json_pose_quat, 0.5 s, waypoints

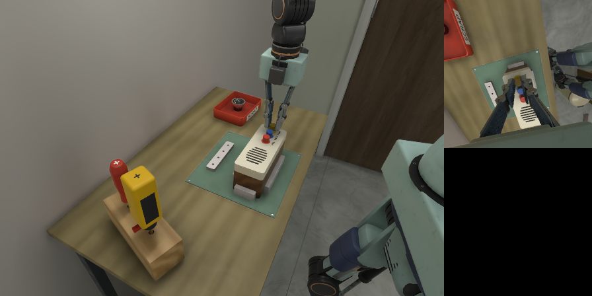R 327 -262 123, -1 1 -100, -96 27 1, 17. Camera 345 359 525, 15 -76 -64, -98 -21 2
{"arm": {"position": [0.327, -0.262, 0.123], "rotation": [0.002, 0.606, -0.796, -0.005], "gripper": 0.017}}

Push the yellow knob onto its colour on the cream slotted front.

{"arm": {"position": [0.327, -0.262, 0.114], "rotation": [0.001, 0.606, -0.796, -0.004], "gripper": 0.000}}
